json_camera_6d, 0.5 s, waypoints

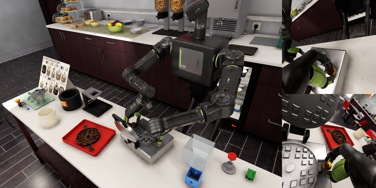R -44 176 1098, 9 84 54, -97 19 -13, 24, tips 14 27 124, 24 66 125, 6 65 124, -10 42 56, -22 42 51. L 96 244 965, 10 84 53, 0 53 -85, 24, tips 14 -28 124, 24 -67 125, 7 -67 125, -10 -43 56, -22 -42 51. Base. Camera 1626, -8 -83 -54
{"right": {"position": [-0.044, 0.176, 1.098], "rotation": [0.214, 0.511, -0.832, -0.973, 0.190, -0.133], "gripper": 0.024, "thumb": [0.014, 0.027, 0.124], "index": [0.024, 0.066, 0.125], "middle": [0.006, 0.065, 0.124], "ring": [-0.010, 0.042, 0.056], "little": [-0.022, 0.042, 0.051]}, "left": {"position": [0.096, 0.244, 0.965], "rotation": [0.995, -0.087, -0.053, 0.001, 0.531, -0.847], "gripper": 0.024, "thumb": [0.014, -0.028, 0.124], "index": [0.024, -0.067, 0.125], "middle": [0.007, -0.067, 0.125], "ring": [-0.010, -0.043, 0.056], "little": [-0.022, -0.042, 0.051]}, "base": [0.000, 0.000, 0.000]}

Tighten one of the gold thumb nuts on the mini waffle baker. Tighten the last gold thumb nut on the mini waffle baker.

{"right": {"position": [-0.044, 0.170, 1.097], "rotation": [0.928, 0.128, -0.350, -0.363, 0.527, -0.769], "gripper": 0.031, "thumb": [0.015, 0.024, 0.124], "index": [0.023, 0.070, 0.125], "middle": [0.006, 0.070, 0.125], "ring": [-0.010, 0.040, 0.061], "little": [-0.021, 0.040, 0.054]}, "left": {"position": [0.098, 0.241, 0.965], "rotation": [0.551, -0.496, 0.671, 0.829, 0.233, -0.508], "gripper": 0.031, "thumb": [0.014, -0.025, 0.124], "index": [0.024, -0.070, 0.125], "middle": [0.007, -0.069, 0.125], "ring": [-0.010, -0.041, 0.061], "little": [-0.021, -0.040, 0.055]}, "base": [0.000, 0.000, 0.000]}
